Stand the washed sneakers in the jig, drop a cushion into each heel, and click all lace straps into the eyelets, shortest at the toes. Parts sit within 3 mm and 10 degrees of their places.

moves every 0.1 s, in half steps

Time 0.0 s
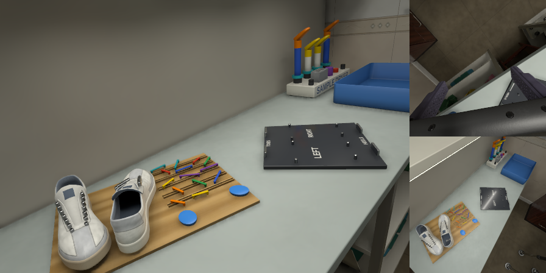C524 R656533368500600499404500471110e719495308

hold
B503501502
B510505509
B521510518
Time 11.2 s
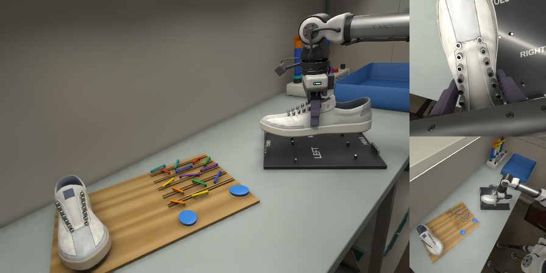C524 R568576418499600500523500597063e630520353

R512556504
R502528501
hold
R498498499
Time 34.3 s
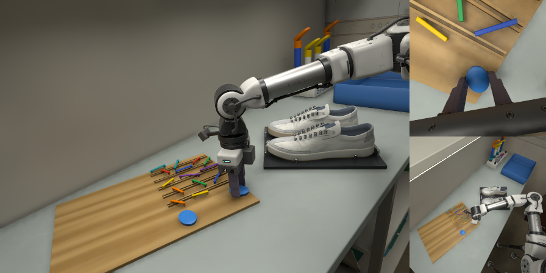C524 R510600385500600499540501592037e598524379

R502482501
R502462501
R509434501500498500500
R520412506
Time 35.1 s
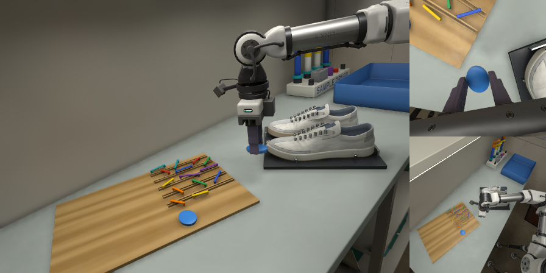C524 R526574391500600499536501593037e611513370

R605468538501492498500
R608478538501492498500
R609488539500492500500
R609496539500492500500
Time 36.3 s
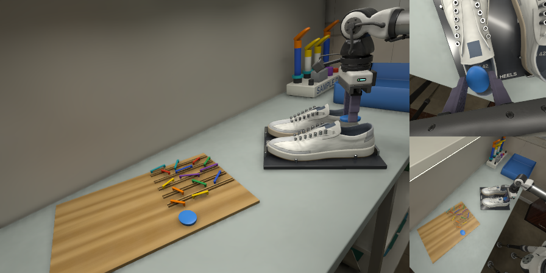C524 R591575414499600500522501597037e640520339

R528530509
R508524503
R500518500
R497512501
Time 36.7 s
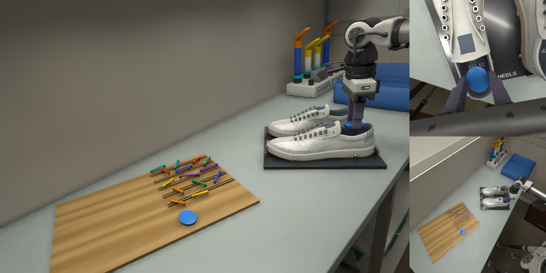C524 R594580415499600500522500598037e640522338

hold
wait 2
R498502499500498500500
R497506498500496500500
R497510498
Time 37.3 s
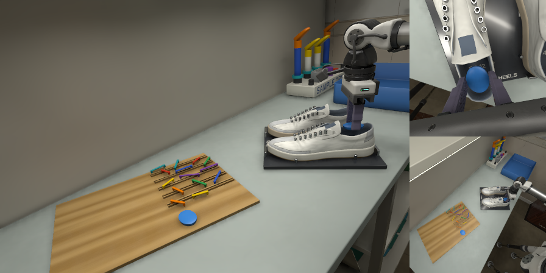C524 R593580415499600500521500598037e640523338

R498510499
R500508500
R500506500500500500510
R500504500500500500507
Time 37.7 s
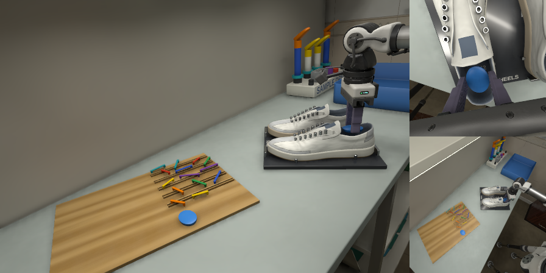C524 R593582415499600500520500598037e640524338

hold
hold
hold
hold
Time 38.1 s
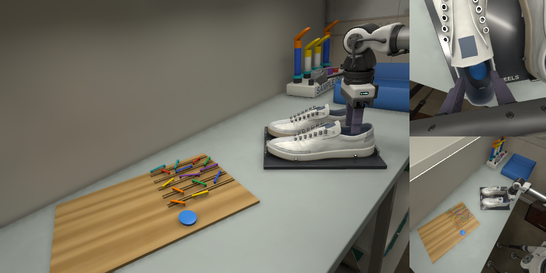C524 R593582415499600500520500598044e640524338

hold
hold
R500480500
R496462499
R481456492
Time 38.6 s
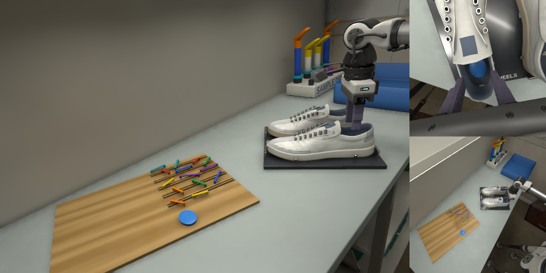C524 R593579415499600500521500598044e640522338

R461462483
R434470472500502500500
R414478463500506500505
R405486459500510500500e484492528
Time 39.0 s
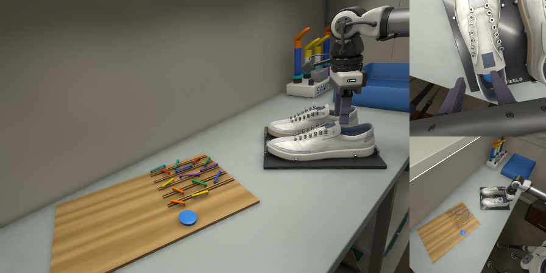C524 R580572409499600500522500597044e638517340

R402490459500514500500
R402494459499516502500
R402496459499518502500
R401498456499520502500
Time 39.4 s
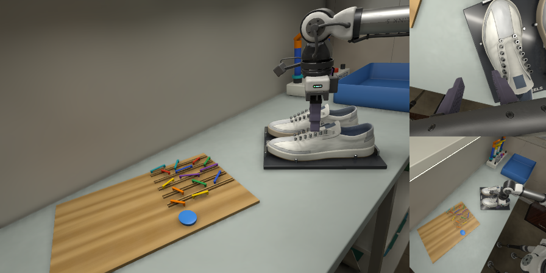C524 R559570401499600500533500594049e633515348

R401498456500520500500
R400498458500522500500
R400498458499524502500
R402500459499524502500
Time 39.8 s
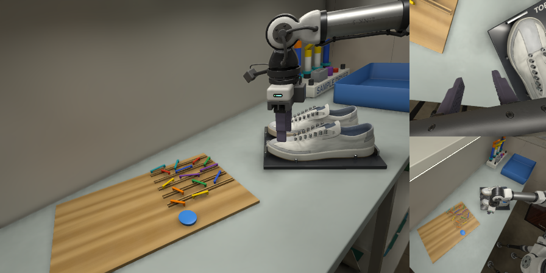C524 R541570393500600500546500589049e622510359

R403500458499522502500
R403500458499522502500
R401502456499524502500
R400504458500524500500
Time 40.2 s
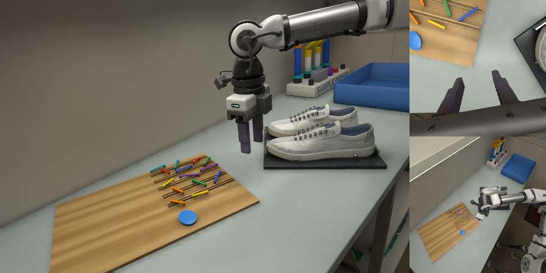C524 R517570383500600500562501578049e607506371

R402508459500522500500
R405514459499520502500
R405520459501518503500
R406530460501516503500
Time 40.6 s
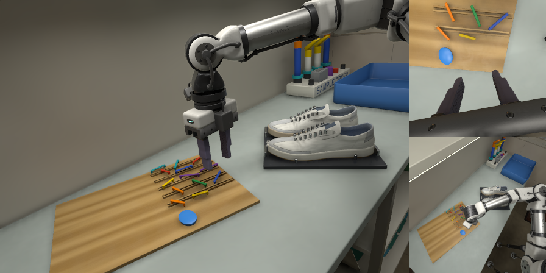C524 R497573374500600500573500568049e586503379

R410542462499516502500
R423560467500512500500
R438572474500508500500e423540520
R461570483
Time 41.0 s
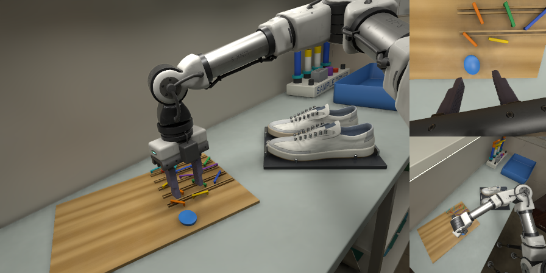C524 R481583367500600500579500562049e567508385

R481558492
R495532497
R498512499
hold
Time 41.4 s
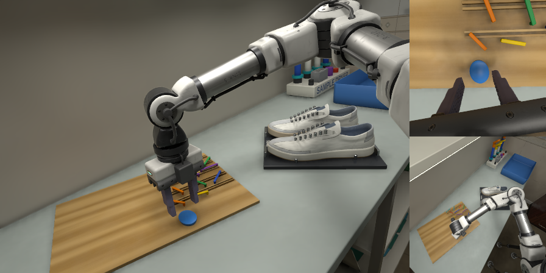C524 R478593366500600500579501561049e563513386

hold
R503510502500504500500
R503520502500510500500
R503528502500510500500
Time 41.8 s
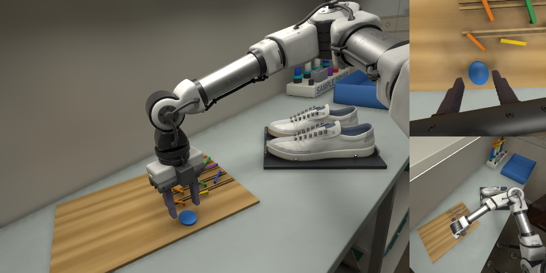C524 R478595366500600500581500558049e563514386

R502528501500506500500
R503524499
R500516500500502500500
R500508500
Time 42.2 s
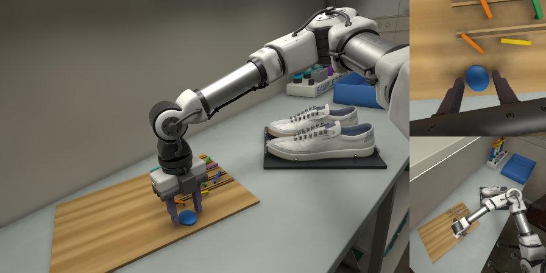C524 R478600366500600500583500555049e563516387

hold
hold
R500500500500500500486
hold
hold
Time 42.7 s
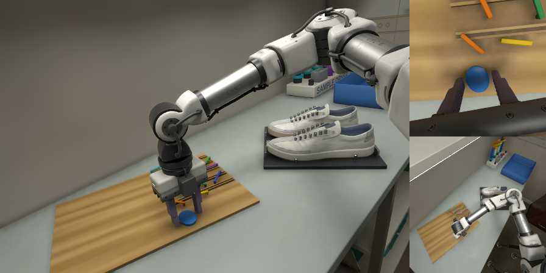C524 R478600366500600500583500555041e563516387

hold
R500500500500500500495
hold
R500490500
R500474500
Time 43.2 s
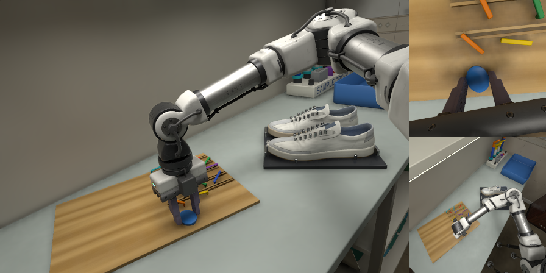C524 R478600366500600500583500555037e563516387

R506448502
R514422507500498500500
R530410520500494500500
R549414534501490498500
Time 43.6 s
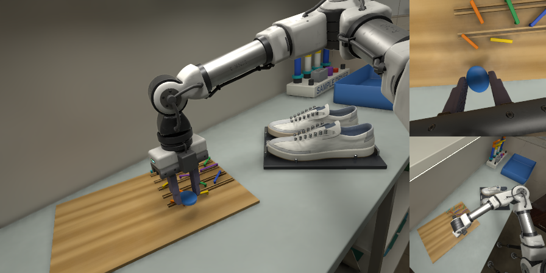C524 R481585368499600500582501557037e569508384

R568428546499488497500
R579444554498486499500
R587460560500484500500
R591474562501482498500
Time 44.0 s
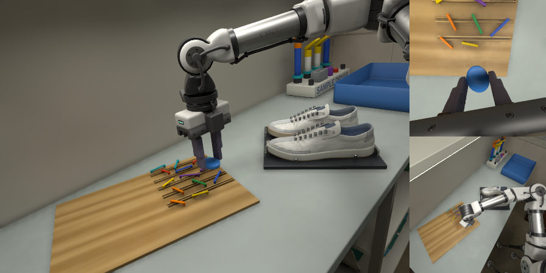C524 R497572379500600500576501565037e587503379

R592484563501482498500
R594490565500482500500
R594494565500480500500
R594498565501478498500
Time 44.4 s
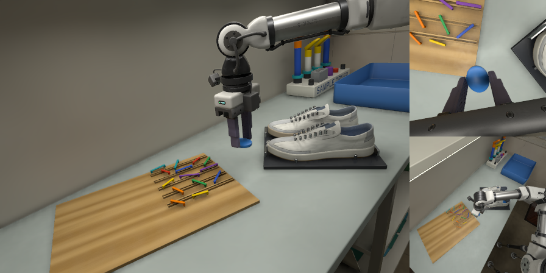C524 R517570393499600500566501575037e605506371

R593502566501478498500
R594502567500478500500
R596500566500478500500
R594500565501478498500
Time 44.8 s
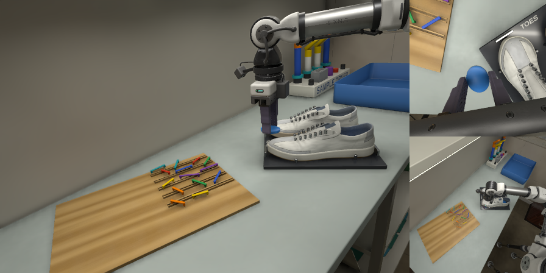C524 R537570406499600499553501585037e617510364

R594500565501480498500
R594502565500480500500
R594502565500480500500
R594502565501480498500
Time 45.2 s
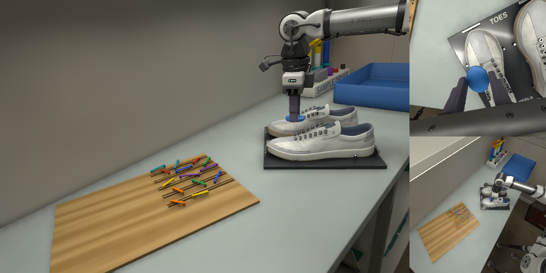C524 R557570420499600499540501592037e624513359

R594502565501482498500
R592502563500482500500
R592504563500484500500
R594506565501486498500
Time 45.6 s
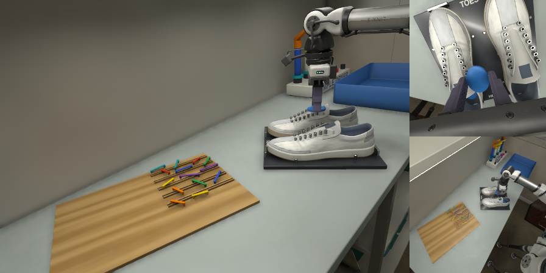C524 R577571434499600499528501596037e625516358

R594508565501490498500
R592514563501492498500
R581520556
R560526544
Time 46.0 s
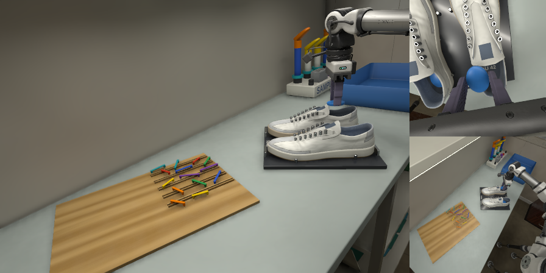C524 R597574447499600499522501598037e623519361

R535528527
R514528512
R501520503
R497514501
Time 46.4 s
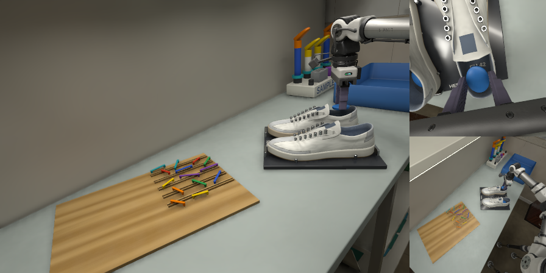C524 R601579450500600499522501598037e622522363

R500508500
R500504500
hold
hold
R497502501
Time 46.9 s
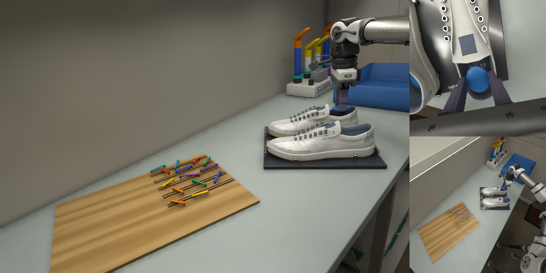C524 R601580450500600500522500598037e622522363

R497504501
R497508501
R497510501
R498510499
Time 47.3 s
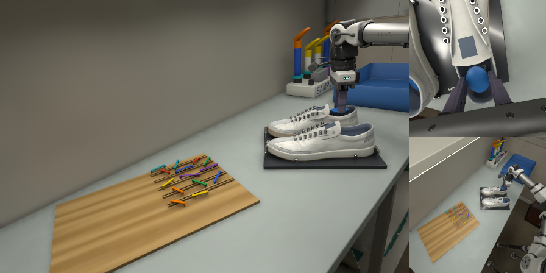C524 R601582450500600500522500598037e622523363

R500506500500500500510
R500502500500500500507
R500500500
hold
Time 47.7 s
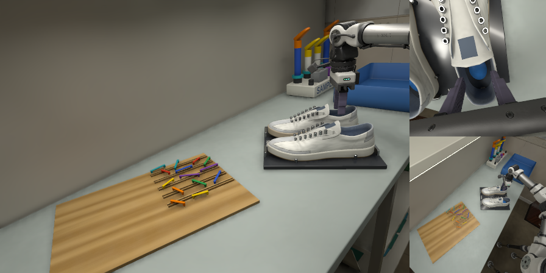C524 R601582450500600500522500598044e622523363

hold
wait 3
R500480500
R496462499
R479456495
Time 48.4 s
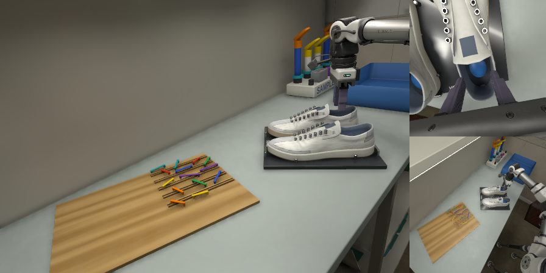C524 R600578450500600500522500598044e622521363

R455462491500498500500
R424468487500492500500
R400476482500486500475
R387484481500480500500
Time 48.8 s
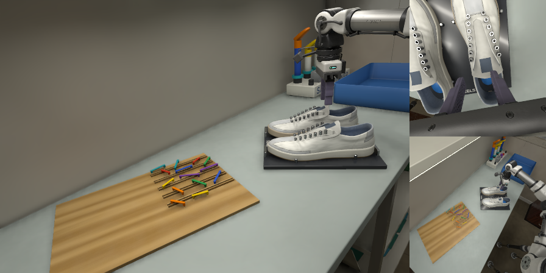C524 R586572448500600500517500599044e619517364

R385490479499474502500
R385494479499468502500
R385496479502466501500
R387498478502464501500
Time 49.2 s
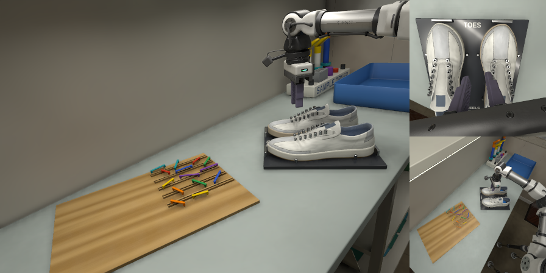C524 R561570443500600500495500600020e613516369

R388498479500462500500
R392500481500460500500
R394500481500460500500
R394500481499460502500
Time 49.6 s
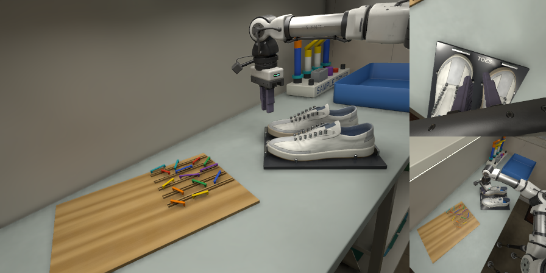C524 R538570439500600500467500594019e602516376

R393500480499460502500
R390502480500460500500
R390506480502460501500
R388512479502462501500
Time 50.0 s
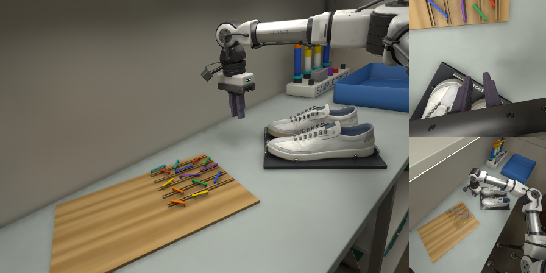C524 R515570435499600500440500580019e588516382

R390520480500466500500
R390530480500468500500
R396542482500470500500
R409560484502478501500
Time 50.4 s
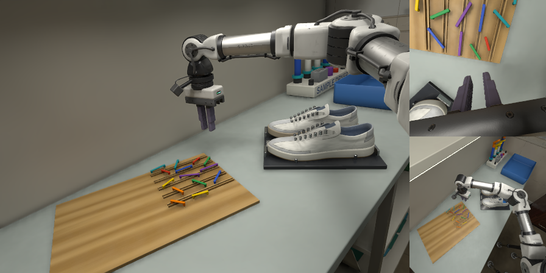C524 R492576431500600500423500563019e570520387

R425576485502484501500
R452576492
R476562496
R493536500
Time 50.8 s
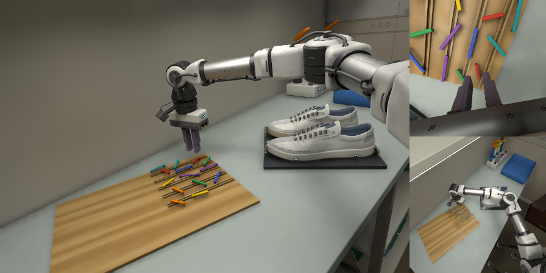C524 R481591429500600500418500558019e561527388

hold
hold
hold
hold
R502508501498500499500
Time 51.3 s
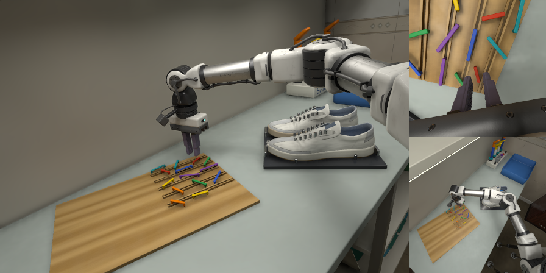C524 R480593429499600500418499558019e561528388

R504518501
R504524501498502499500
R503524502
R502520504
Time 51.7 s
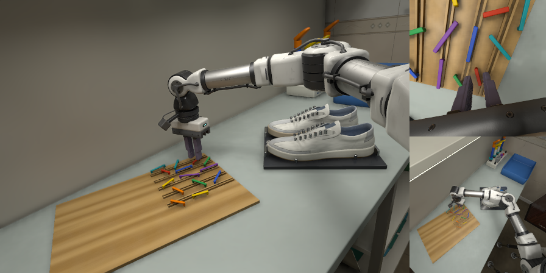C524 R481597429500600499419501559019e561531388

R502514501
R500508500
hold
hold
